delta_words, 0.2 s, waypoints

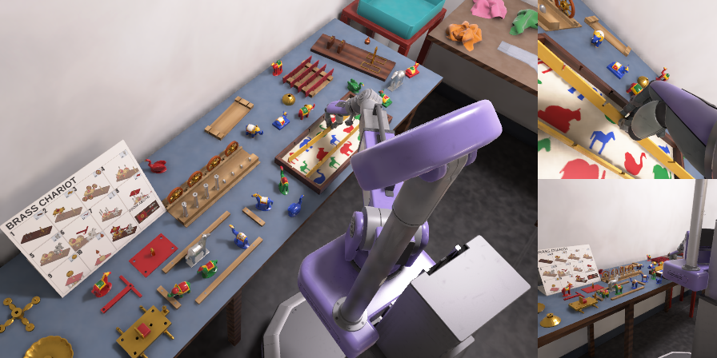R 310 1332 1192, 0 100 1, -77 -1 64, 0, tips 16 41 122, 23 54 121, 5 52 124, -8 29 71, -16 29 63. Base. Camera 1405, 4 82 57, 100 -5 0

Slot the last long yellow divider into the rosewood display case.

R right 1 up 1 tipaway 1 ccw 2t502521489i498492497m500488494r500500498l501500501 B500500500
